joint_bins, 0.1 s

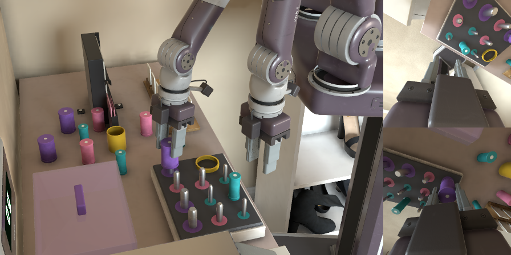R joints -47 53 23 58 1 38 -1, 424 210 894, 8 10 -99, 74 -67 -1, 40. L joints 40 6 33 134 0 7 0, 223 325 953, 0 0 -100, 64 -77 0, 41. Torso joints 757. Base. Camera 311 1203 1616, 5 -83 -56, -100 -6 0

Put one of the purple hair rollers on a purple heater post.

128 131 128 127 128 126 128 82 128 128 128 128 128 128 128 110 128 128 128 128
